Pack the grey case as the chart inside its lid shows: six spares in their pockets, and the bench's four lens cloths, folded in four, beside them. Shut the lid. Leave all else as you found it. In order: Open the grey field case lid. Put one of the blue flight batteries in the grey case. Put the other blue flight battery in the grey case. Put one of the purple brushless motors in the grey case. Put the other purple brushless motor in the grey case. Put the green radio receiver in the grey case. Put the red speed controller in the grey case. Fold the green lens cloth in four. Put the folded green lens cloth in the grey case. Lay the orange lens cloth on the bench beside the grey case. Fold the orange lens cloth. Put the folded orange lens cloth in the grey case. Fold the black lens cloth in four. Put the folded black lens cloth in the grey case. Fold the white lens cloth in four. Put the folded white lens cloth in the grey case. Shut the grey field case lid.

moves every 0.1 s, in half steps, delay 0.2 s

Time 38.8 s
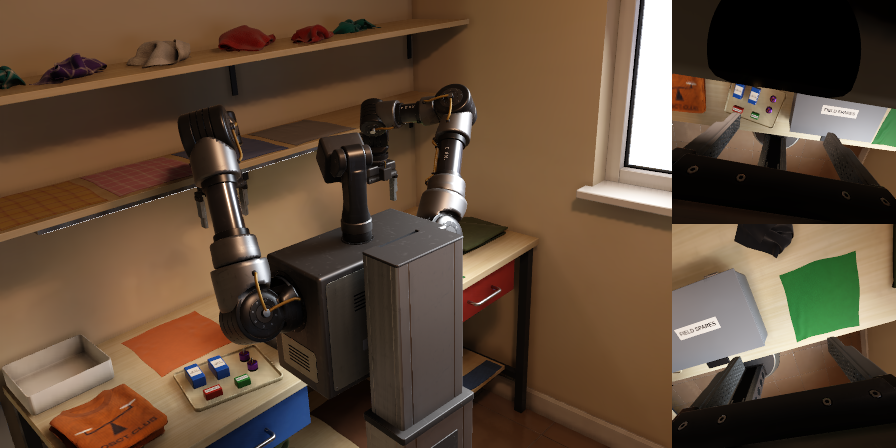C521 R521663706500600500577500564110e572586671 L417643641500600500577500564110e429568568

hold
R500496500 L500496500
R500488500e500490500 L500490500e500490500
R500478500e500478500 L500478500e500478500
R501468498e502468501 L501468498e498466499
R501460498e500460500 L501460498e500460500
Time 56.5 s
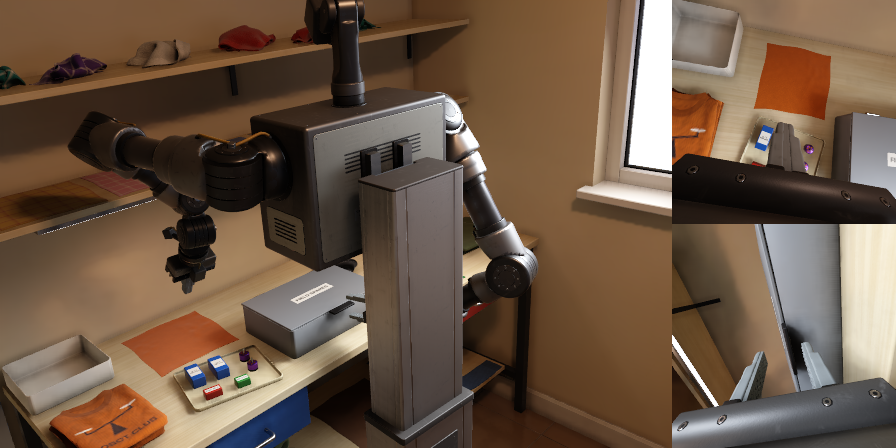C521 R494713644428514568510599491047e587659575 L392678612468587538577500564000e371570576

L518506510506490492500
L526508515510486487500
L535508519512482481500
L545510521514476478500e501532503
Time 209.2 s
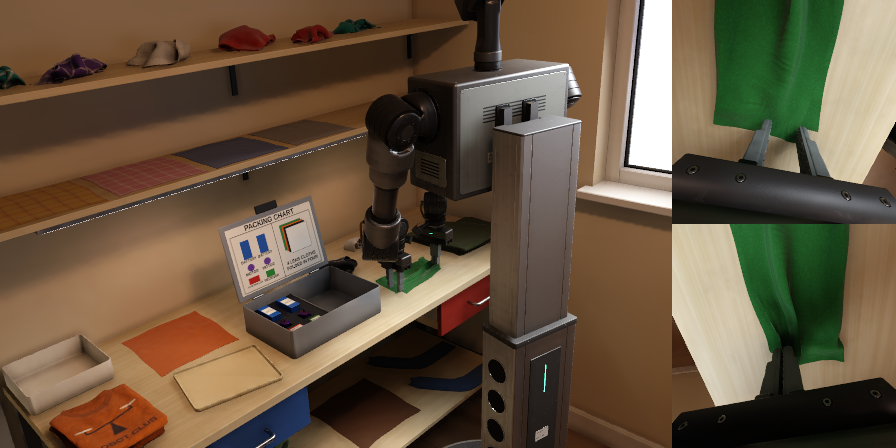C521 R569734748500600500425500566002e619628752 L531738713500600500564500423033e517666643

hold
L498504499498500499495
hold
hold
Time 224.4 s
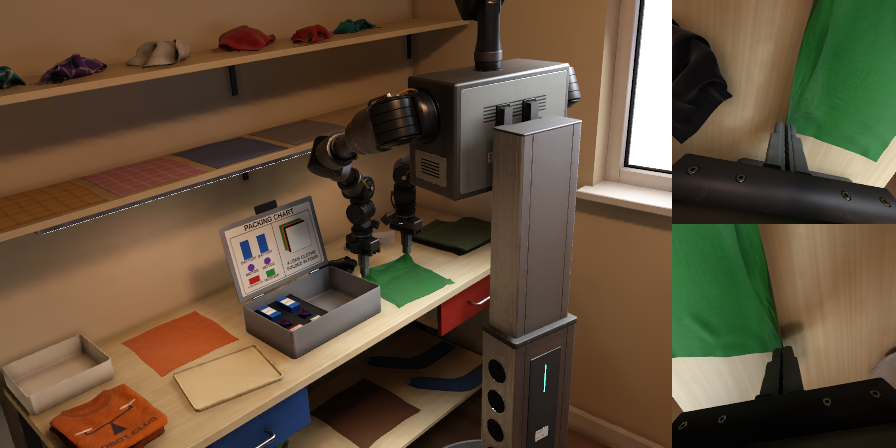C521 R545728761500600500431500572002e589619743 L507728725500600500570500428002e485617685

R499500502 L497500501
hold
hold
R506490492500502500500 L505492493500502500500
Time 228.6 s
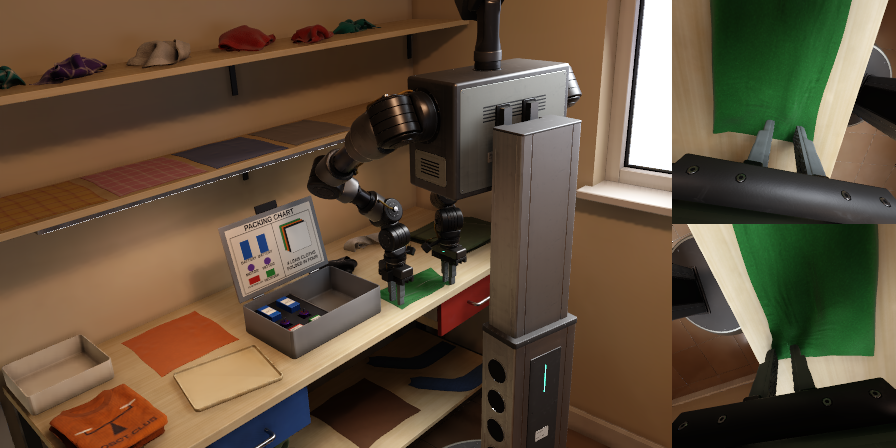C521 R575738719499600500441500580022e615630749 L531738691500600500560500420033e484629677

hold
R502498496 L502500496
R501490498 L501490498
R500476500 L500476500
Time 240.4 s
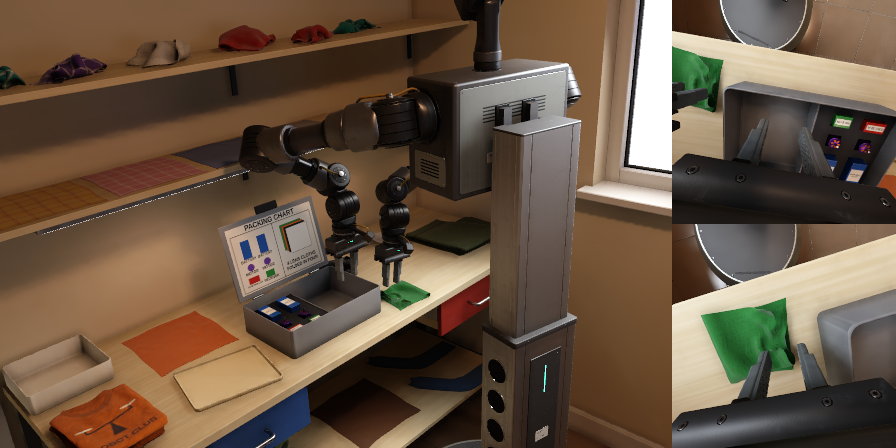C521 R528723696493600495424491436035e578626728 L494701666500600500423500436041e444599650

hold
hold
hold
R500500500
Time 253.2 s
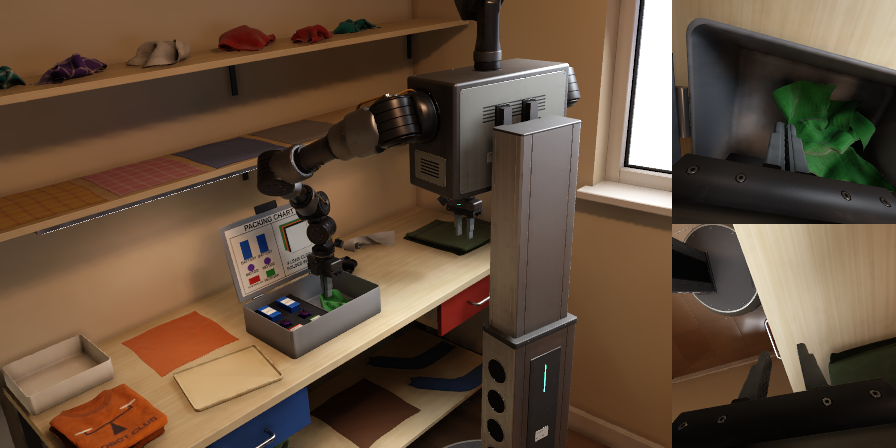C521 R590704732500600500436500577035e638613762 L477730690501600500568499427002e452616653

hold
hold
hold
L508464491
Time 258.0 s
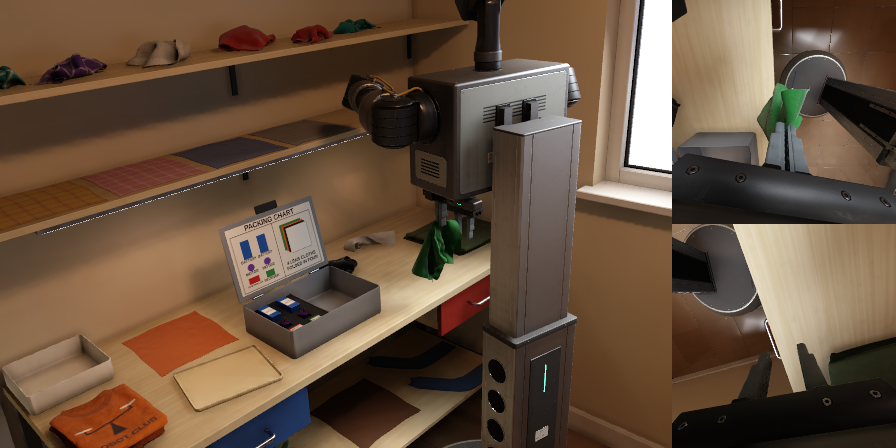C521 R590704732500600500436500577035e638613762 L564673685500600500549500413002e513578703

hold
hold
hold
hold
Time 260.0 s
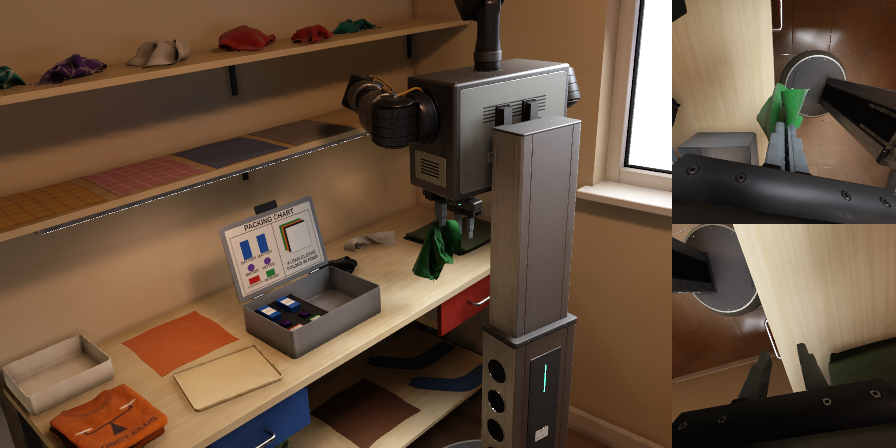C521 R590704732500600500436500577035e638613762 L564673685500600500549500413002e513578703

hold
hold
L506530496500496500500
L512560492500492500500
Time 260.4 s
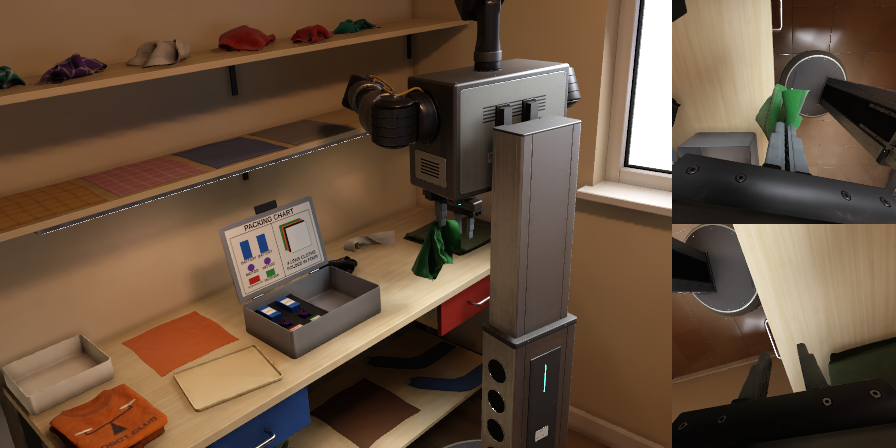C521 R590704732500600500436500577035e638613762 L564673685500600500549500413002e513578703

L515576491500490500500
L511574494500490500500
L507574499500492500500e499582487
L504576502e493586482
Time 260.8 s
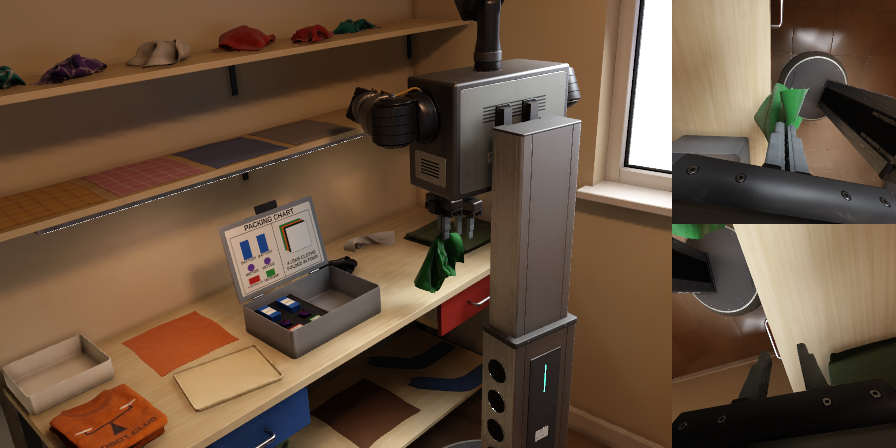C521 R590704732500600500436500577035e638613762 L566686683500600500554500416002e515588703

L501580503502498501500e490584478
L498580504e487590470
L499578506
L497572507e487568470
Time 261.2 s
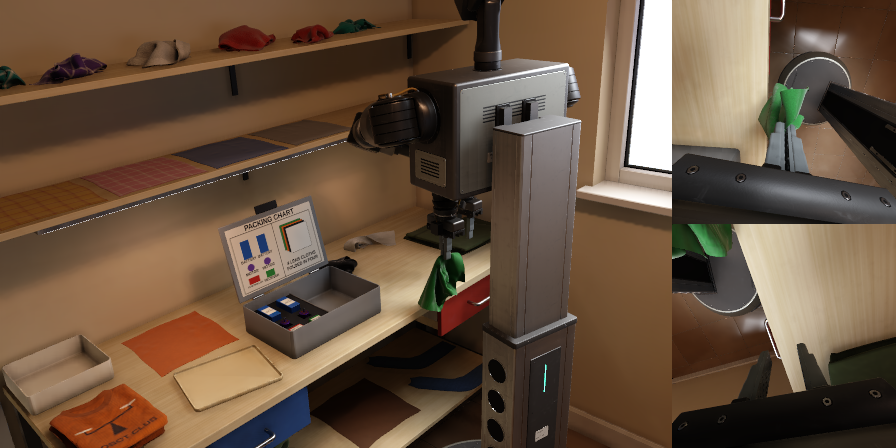C521 R590704732500600500436500577035e638613762 L567702684500600500557500418002e515605699

L495560513e484558471
L490550518e482544475
L480540533e477528482
L469534548e467524480
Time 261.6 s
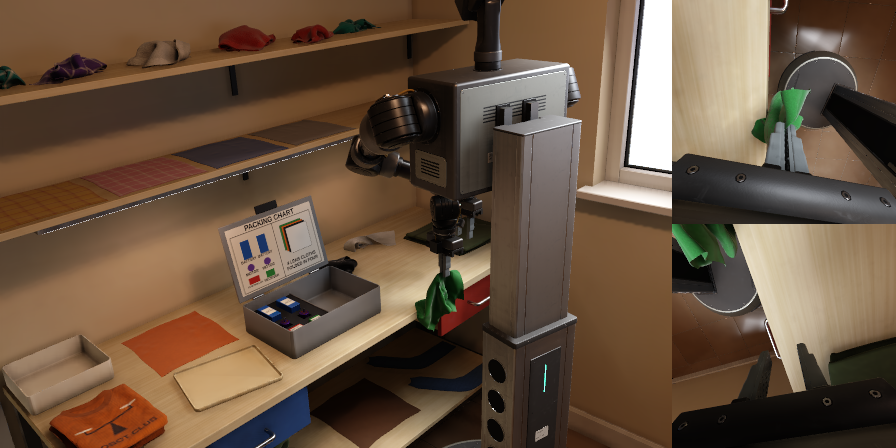C521 R590704732500600500436500577035e638613762 L566716686500600500557500418002e512620693

L457530560
L450526566
L449522568
L451516564503500499500
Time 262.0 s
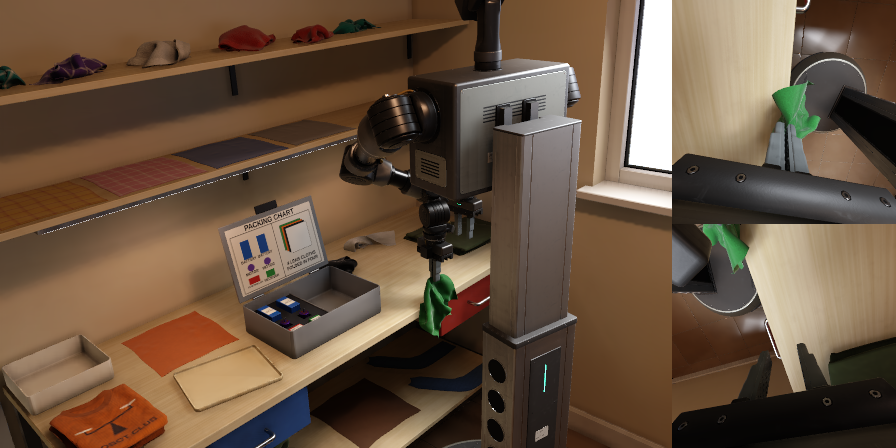C521 R590704732500600500436500577035e638613762 L559723696500600500557500418002e507625689

L452510562505500498500
L453508558508500497500
L452508558508500497500e478486501
L452506558507500499500
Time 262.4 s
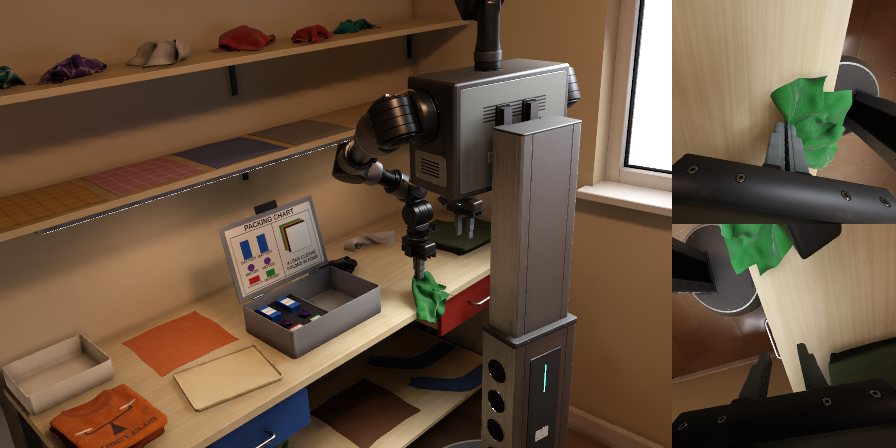C521 R590704732500600500436500577035e638613762 L549727709500600502557501418002e502624688

L451506559507498499500
L453506560509498499500
L451506559510500498500
L452506558508500497500
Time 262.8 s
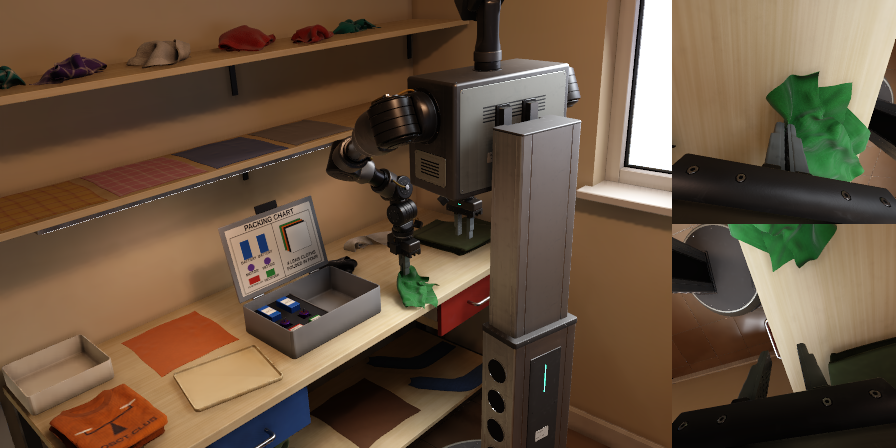C521 R590704732500600500436500577035e638613762 L538728722502600507557505418002e498621688

L452508558507500499500
L453508558507500499500
L453506558509500499500
L457506555509498499500e512500503
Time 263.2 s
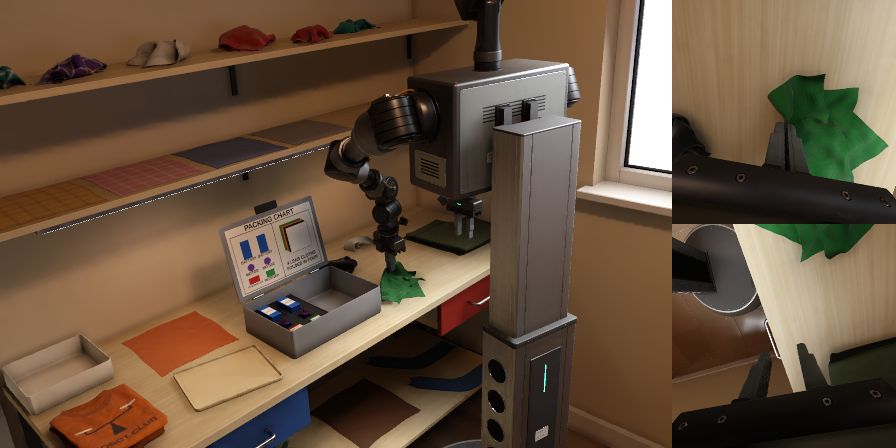C521 R590704732500600500436500577035e638613762 L528730734503599512557508418002e497621688

L472504534
L490500513503500499500
hold
hold
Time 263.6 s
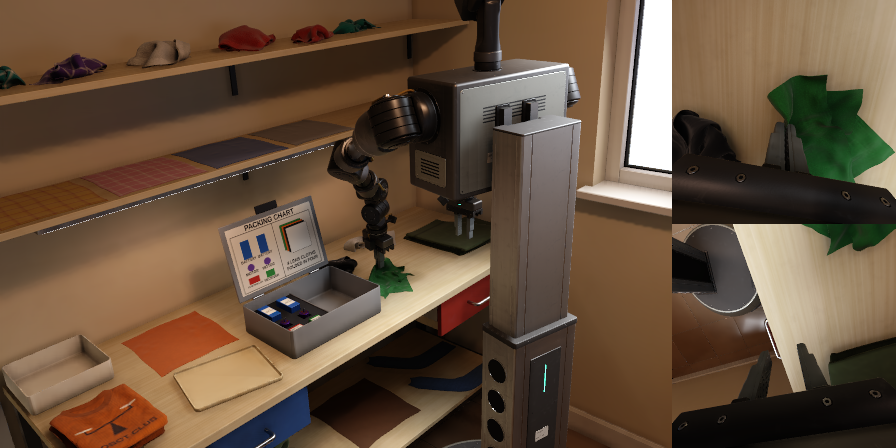C521 R590704732500600500436500577035e638613762 L521731743504599516558511419002e499622689

L500500500
hold
hold
L501508498500500500510
L501514498500500500528
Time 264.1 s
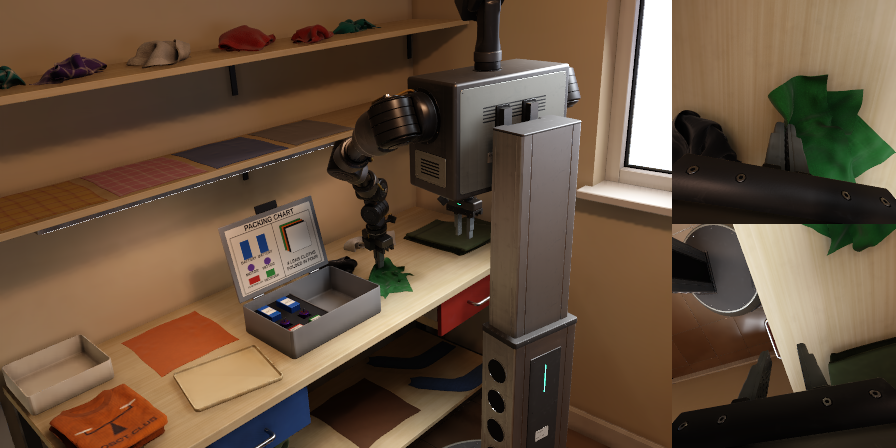C521 R590704732500600500436500577035e638613762 L521731743504598517558511419002e499622689

L500512500
L499506502500500500524
L500498500
L499484497
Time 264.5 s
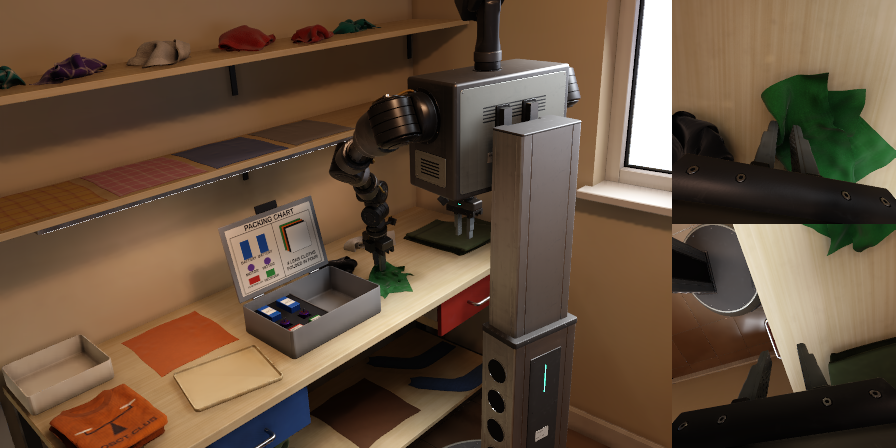C521 R590704732500600500436500577035e638613762 L521733743504598517558511419025e500623688

L495452491
L491422481
L487414469496498500500e431432503
L483422454491496501500
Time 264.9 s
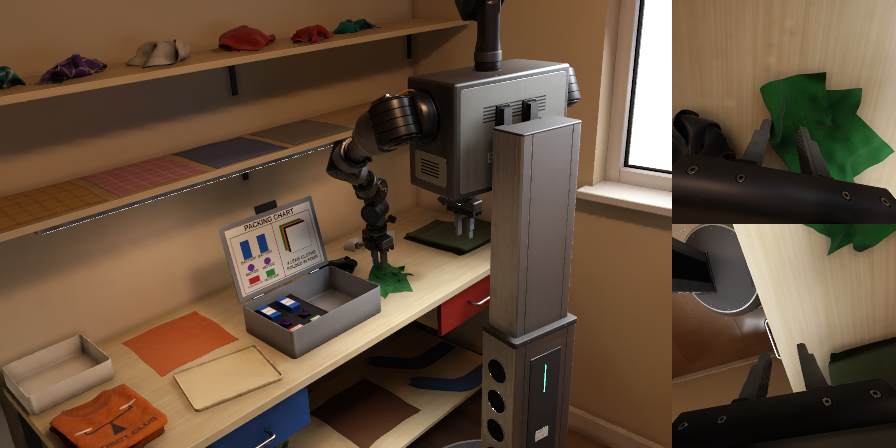C521 R590704732500600500436500577035e638613762 L521729742504599517558511419034e496620688

L482430436488496502500
L481434422488494503500
L479438411488494503500
L478446404488494502500
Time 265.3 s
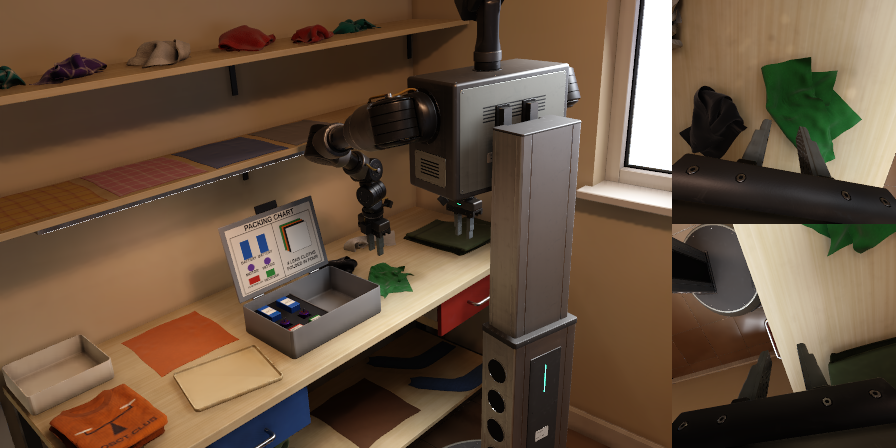C521 R590704732500600500436500577035e638613762 L518712733503599513559508420034e482607687

L479458397487496501500e445468470
L481470396487496501500e455476472
L482484399490496502500e461490470
L485494402493498501500e462500466
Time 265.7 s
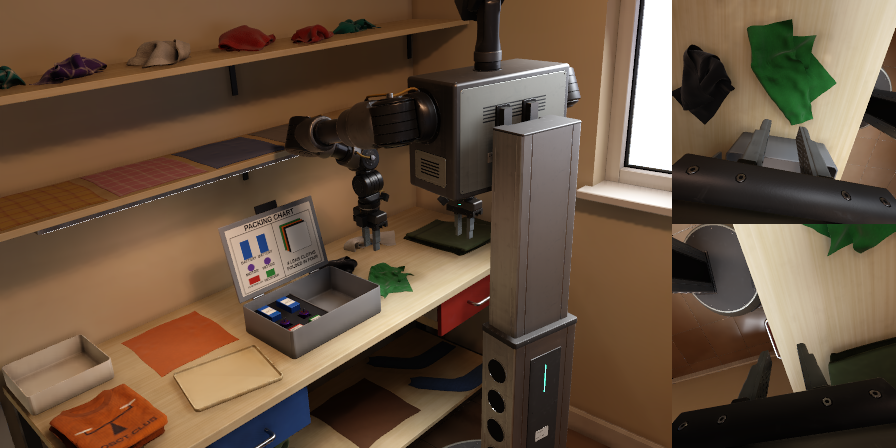C521 R590704732500600500436500577035e638613762 L514701714501600505562503422034e469600682

L489500399e465504465
L492500405e467510464
L495500439e480508476
L497500477
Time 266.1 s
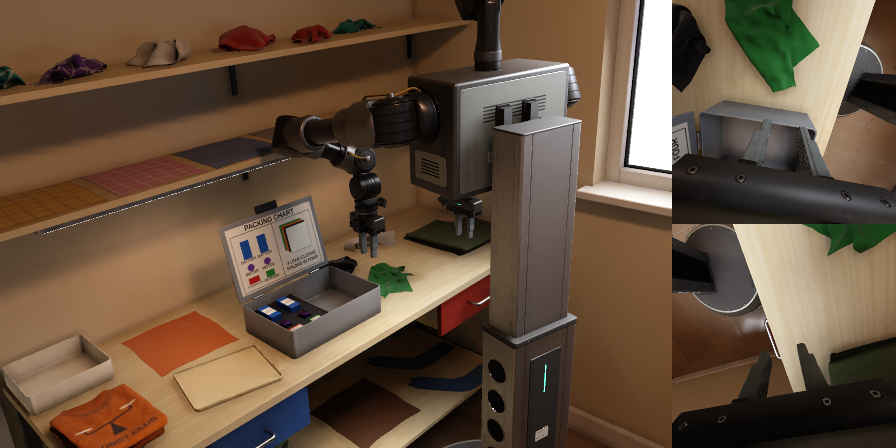C521 R590704732500600500436500577035e638613762 L511699693500600500563500423034e461598675

hold
hold
hold
hold
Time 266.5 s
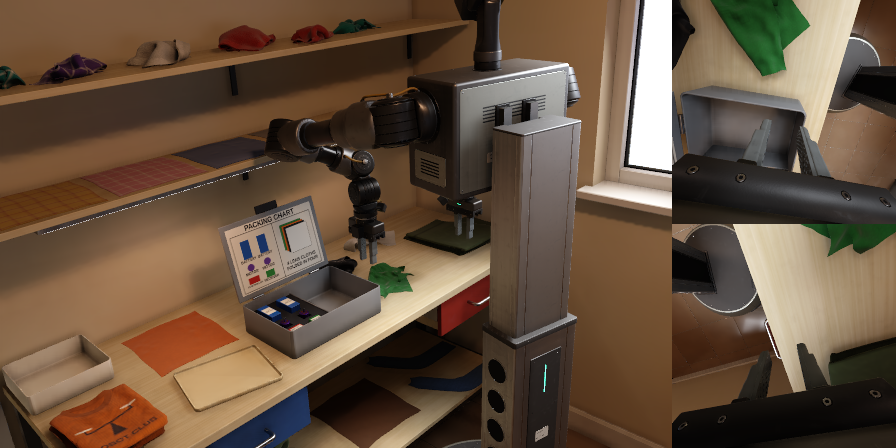C521 R590704732500600500436500577035e638613762 L510699685500600500563500423034e458599671

R466508498500498500495
R430518501500496500500
R414526503500494500500e416512488
R416530503501494498500
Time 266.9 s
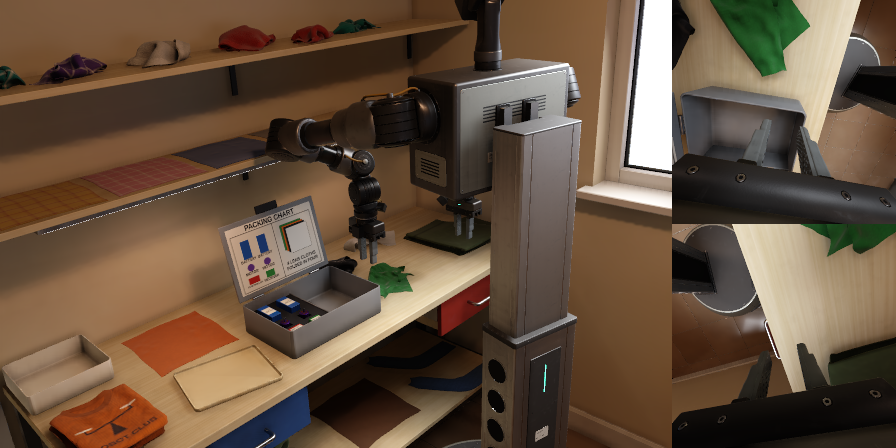C521 R588704732500600500436500577035e636613762 L510699685500600500563500423034e458599671

R421532506500492500500 L500500500
R426534505500494500500
R428538506502494501500
R429540509502494501500
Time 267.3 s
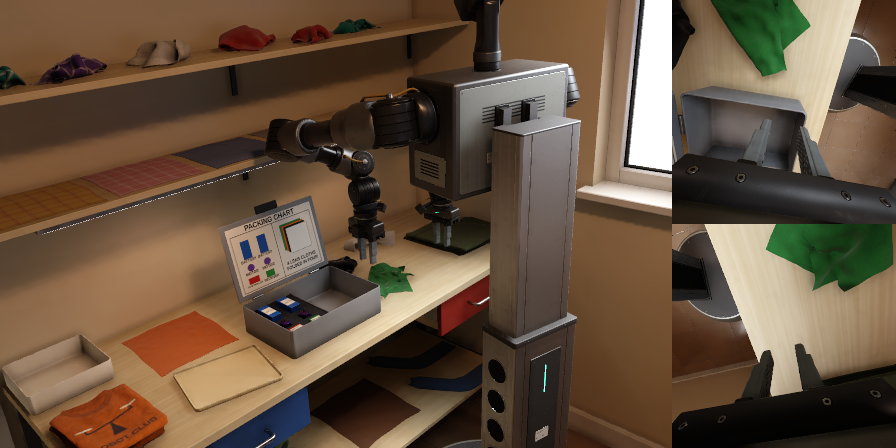C521 R570711733500600500432501574030e619616758 L510699685500600500563500423034e458599671

R430542511501494503500
R432544512
R436550512500498500500
R444550513
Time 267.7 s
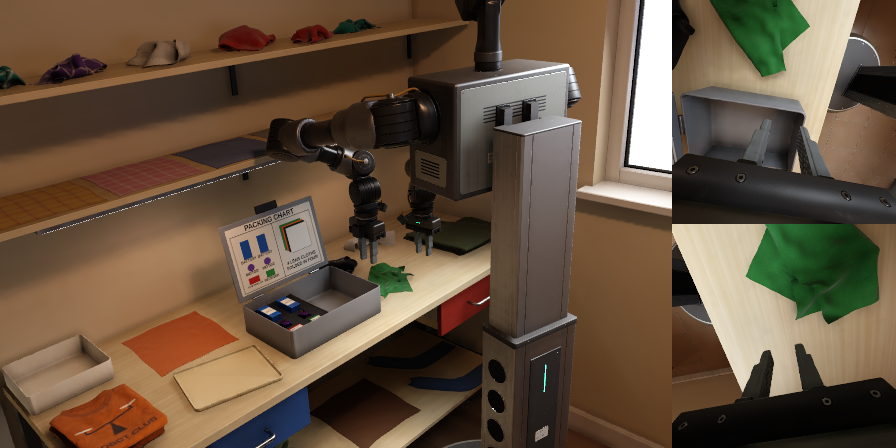C521 R555719734500600500429500571030e606621752 L510699685500600500563500423034e458599671

R466532507
R488510503
hold
hold
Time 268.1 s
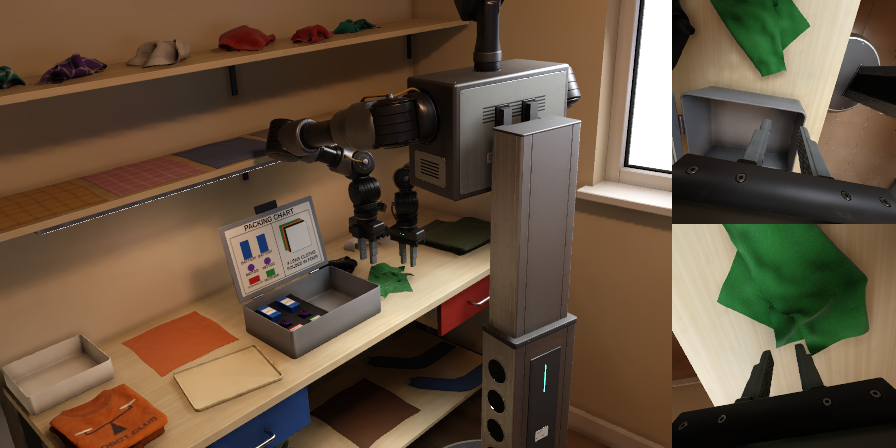C521 R544728737501600500428501570030e594625743 L510699685500600500563500423034e458600671

hold
R500500500
R498504499
R497520497501496503500
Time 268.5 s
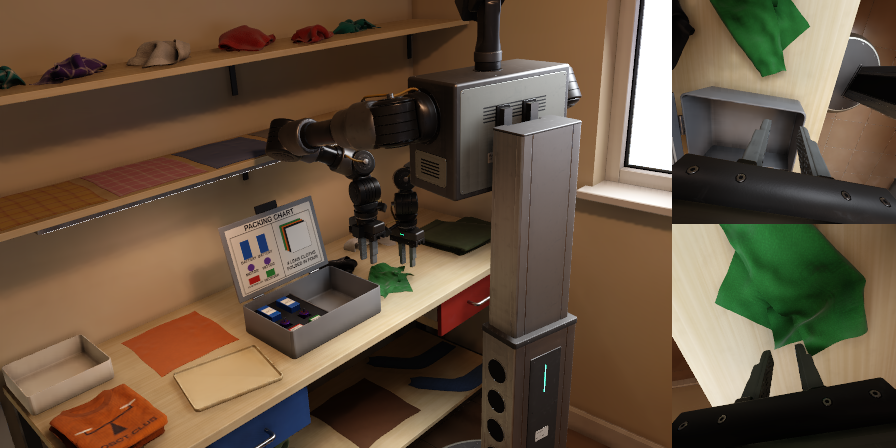C521 R544728737500600500428500570030e594625743 L510699685500600500563500423034e458600671

R495538496503492503500
R497544497
R498538499
R500526500
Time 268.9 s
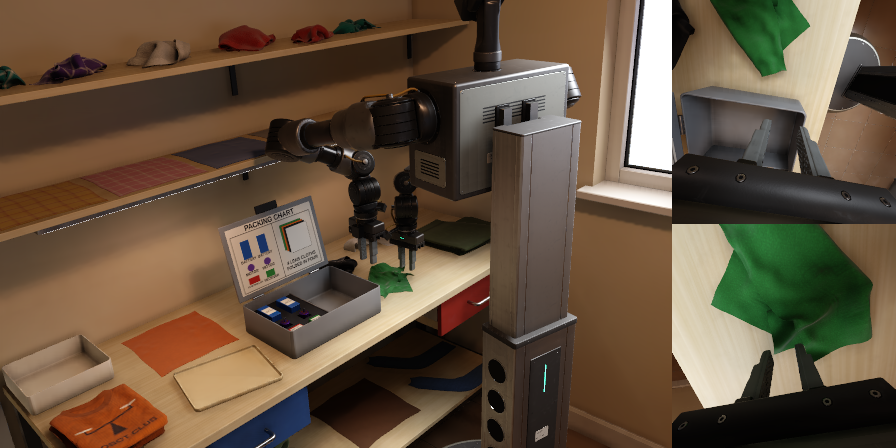C521 R543733736499600501427499568030e594628741 L510699685500600500563500423034e458600671

R499514502
R500506500
R500502500500500500495
R499504502
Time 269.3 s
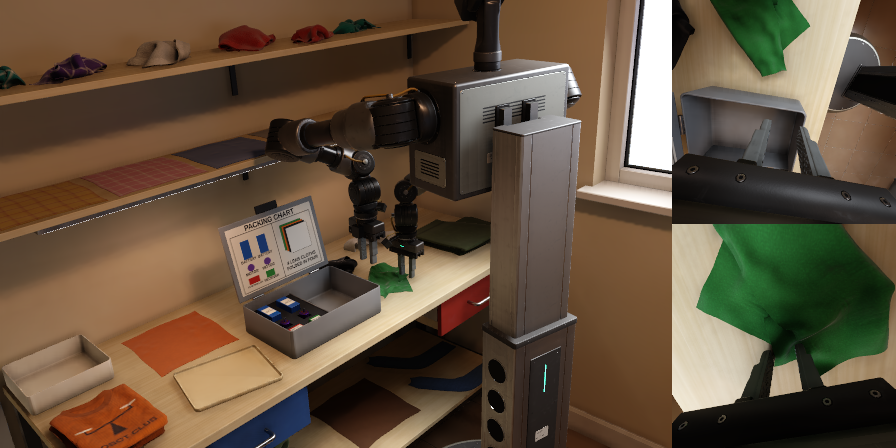C521 R543738736499600501426498567030e592631737 L510699685500600500563500423034e458600671

R497502503500500500490
R496502505
R496502505502500501493
R496502505
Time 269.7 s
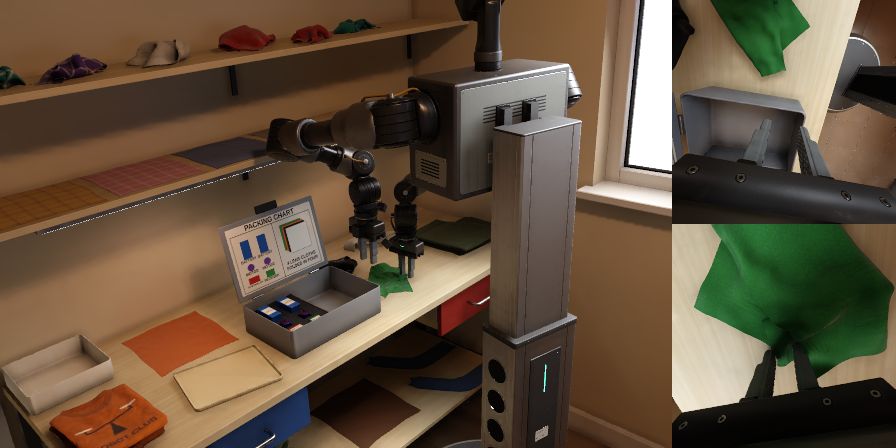C521 R543738736499600501426498567020e591631737 L510699685500600500563500423034e458600671

R494502504501500503496
R494502504
R496502505499500502495
R496502505500500500495
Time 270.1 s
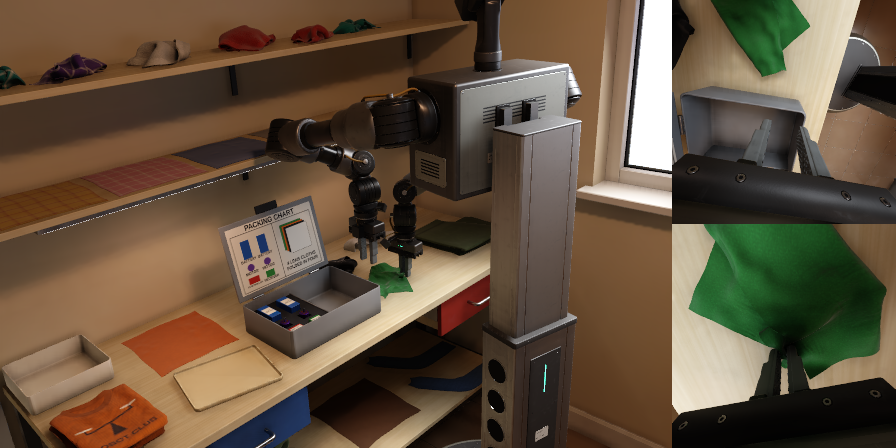C521 R541738737498600502426497567010e591631736 L510699685500600500563500423034e458600671

R498500504
R514484508499504497500
R533466514495508496500
R546464520495508496500e541472546
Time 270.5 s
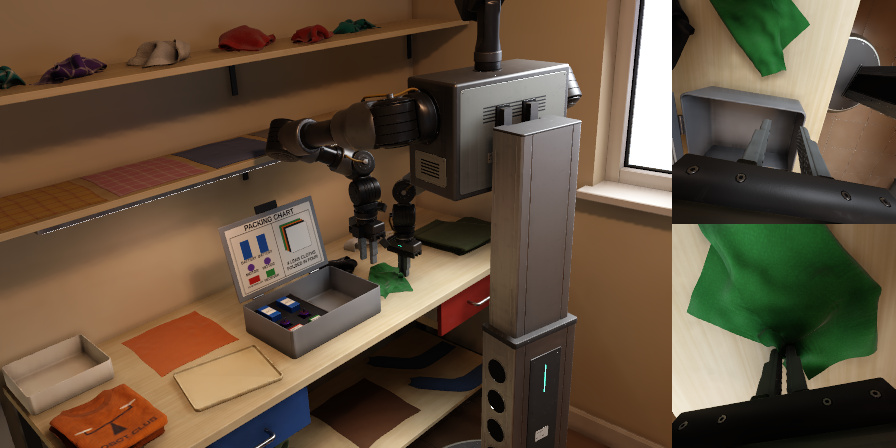C521 R541738738498600502426497567008e590631736 L510699685500600500563500423034e458600671

R550472521
R556482522500502500500
R560484523500504500500
R563490525
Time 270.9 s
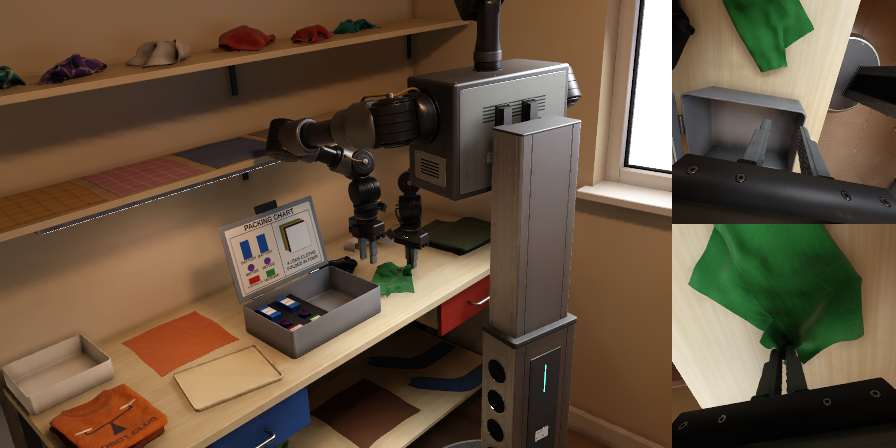C521 R549732742500600500429500571007e598626744 L510699685500600500563500423034e458599671

R563494525500502500500
R543498516500502500500
hold
hold
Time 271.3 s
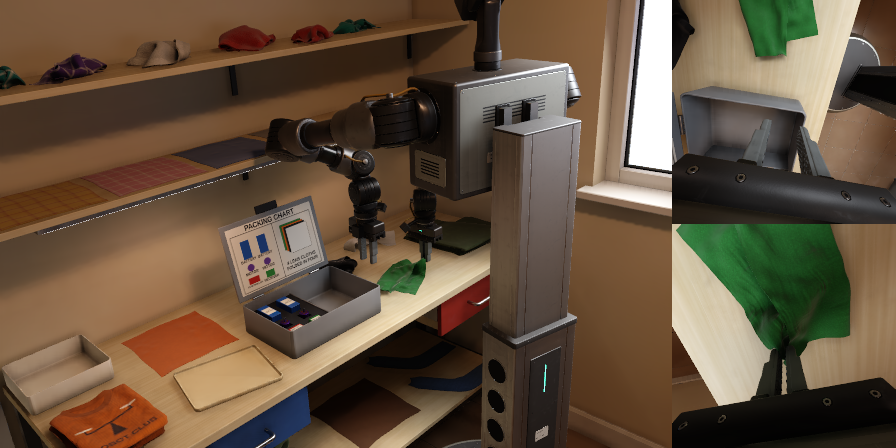C521 R562730747500600500431500572007e611624752 L510699685500600500563500423034e458599671

hold
hold
hold
L507502503500496500500
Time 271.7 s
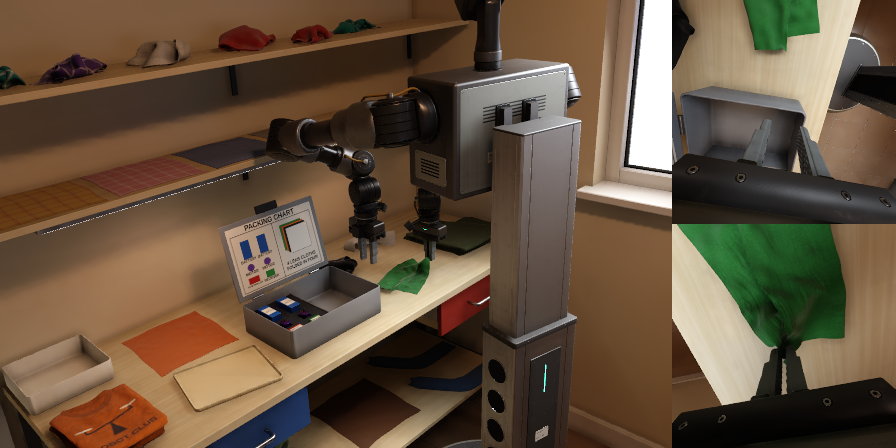C521 R564730748500600500431500573007e613624753 L510699685500600500563500423034e458599671

L533508520500486500500
L561516541500474500500
L575524549500470500500
L573530548500468500500
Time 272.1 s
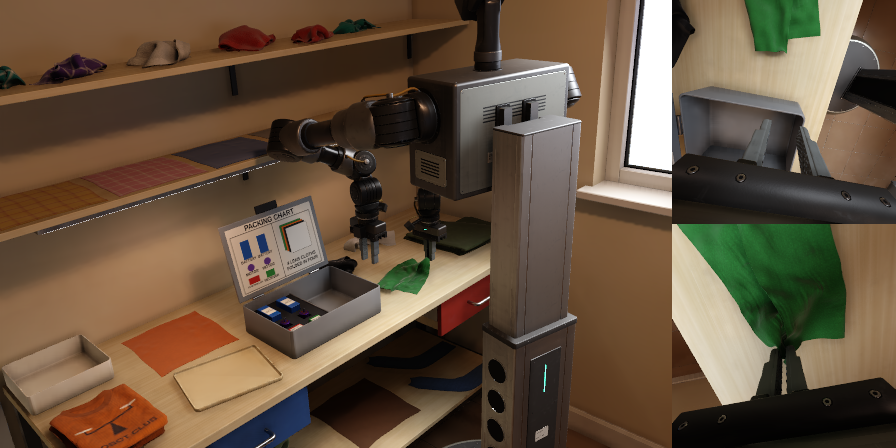C521 R564730748500600500431500573007e613624753 L512699687500600500567500425034e460601673

L566536543499468502500
L560540538502470501500e567536531
L555546534502478501500
L549552534502486501500
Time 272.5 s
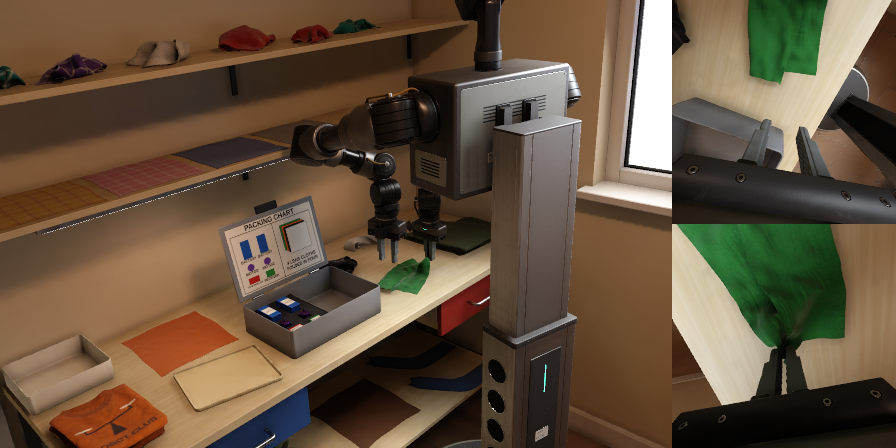C521 R564730748500600500431500573007e613624753 L527706697500600499582500442034e475608683

L545560532
L542570529
L537578525501500498500
L531580520e558546496
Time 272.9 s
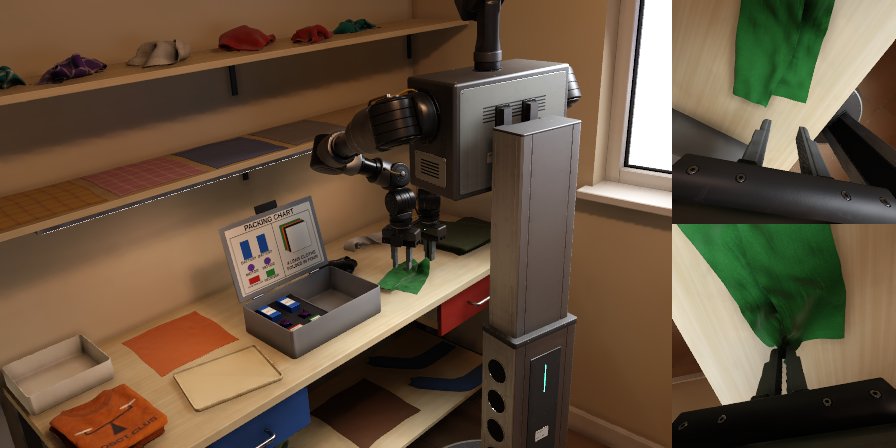C521 R564730748500600500431500573007e613624753 L538717704499600500588500452034e488617687

L519568512
L507548505
L500532500
L498524499
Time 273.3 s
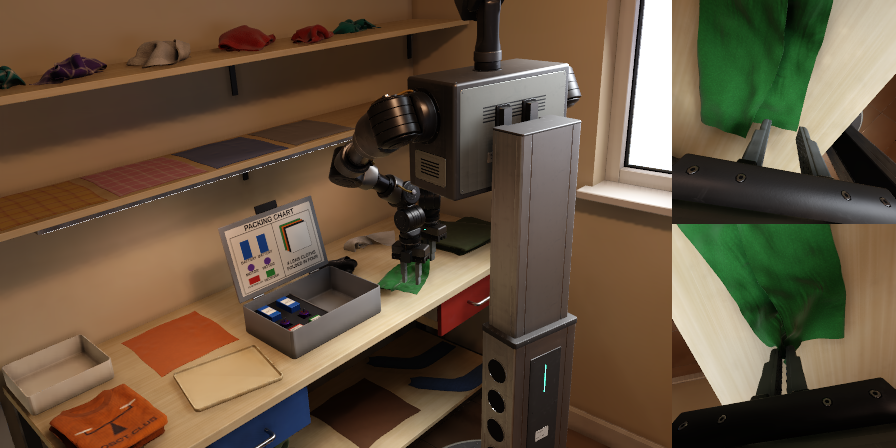C521 R564730748500600500431500573007e613624753 L544732709500600500588500453034e500626686

L499518497
L500512500
hold
L499504502500500500494
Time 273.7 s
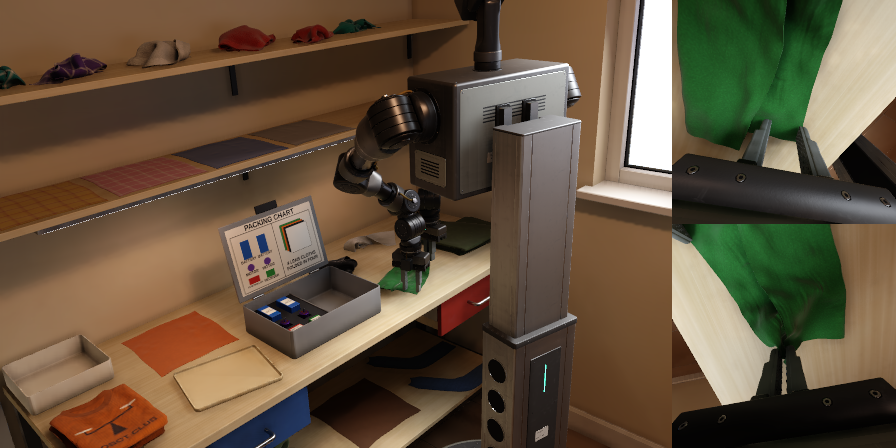C521 R564730748500600500431500573007e613624753 L544738709500600500588500452034e502630685

L497504501
L495504502500500500490
L494504504
L494504504500500500493
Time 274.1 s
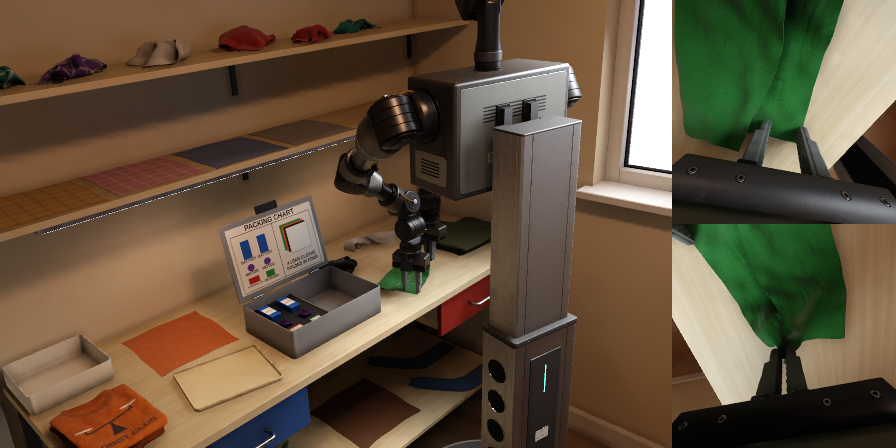C521 R564730748500600500431500573007e613624753 L544738709500600500588500452033e503630685

L492504503
L492504503500500500495
L490504504
L492504503502500501496
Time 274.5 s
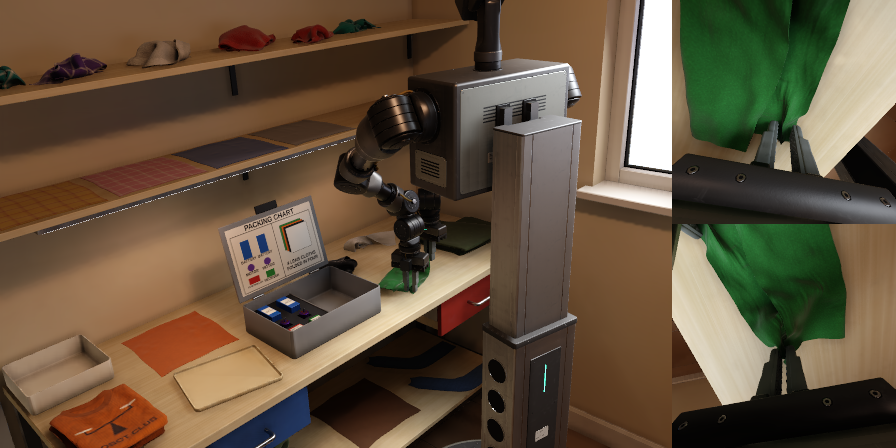C521 R564730748500600500431500573007e613624753 L543738709500600500588500452017e502630685

L492504503
L492504503500500500495
L492504503
L493504501
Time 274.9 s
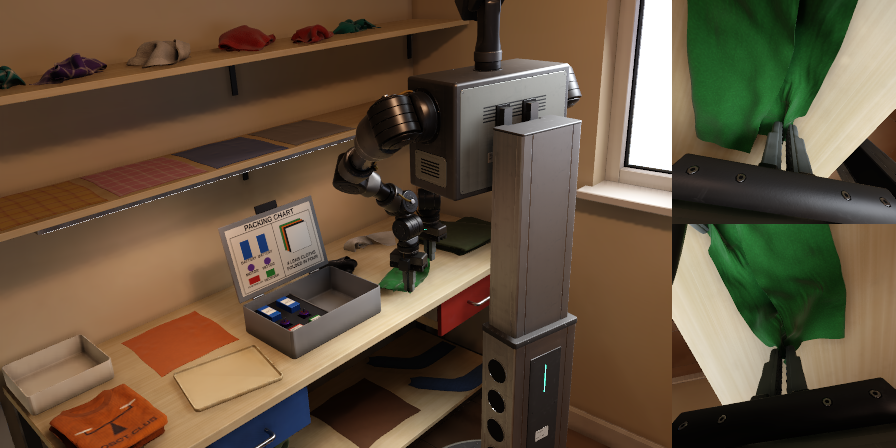C521 R564730748500600500431500573007e613624753 L542738710500600501588500452007e502630685

hold
hold
hold
R507478479 L471476486499514502500
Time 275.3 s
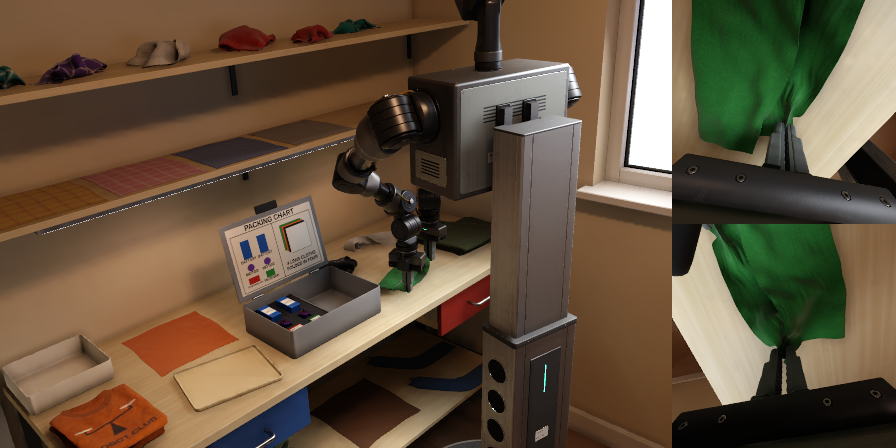C521 R564730748500600500431500573007e613624753 L541738711500600500588500452002e501630684

R516458457 L448450474499528502500
R520444454500498500500e526474522 L445432470500532500500e422438504
R521442461e519470521 L459430469498532499500e437438506
R521436470 L474428478498528499500e455440509
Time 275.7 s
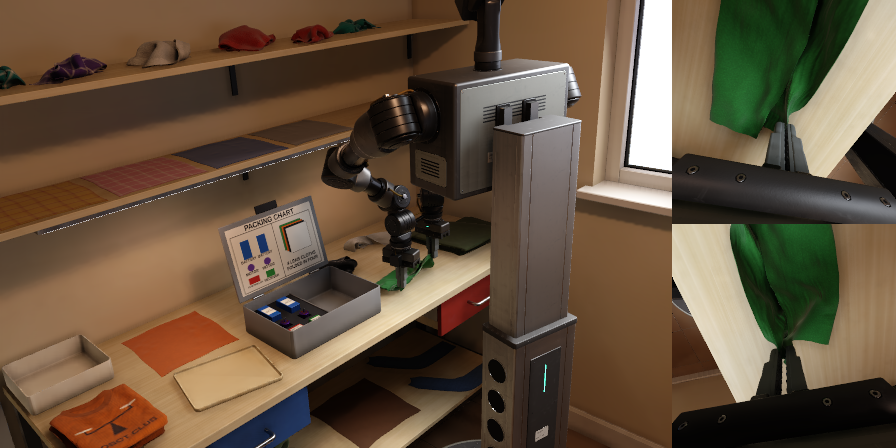C521 R566724742500600500431500572007e616623754 L535732707499600501581501442002e494625684

R521432476 L490428487498520499500e469444511
R520430483 L505424489498510499500
R520428484e506448522 L513422484
R518426484e499436523 L521420476
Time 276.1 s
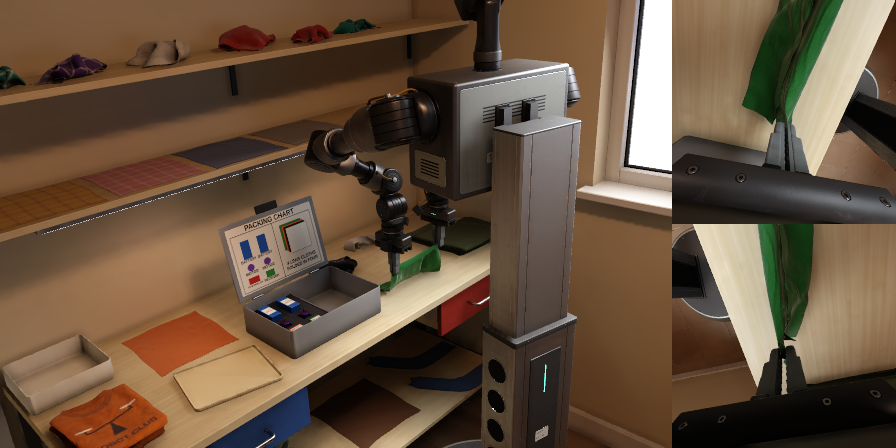C521 R570710736500600500431499572007e620616759 L530717703501600501570500429002e483613686

R519430480e492426523 L524420469499500502500
R524434475e492430518 L527422468
R530436471e491428516 L529428467
R534436467e489432511 L535428465
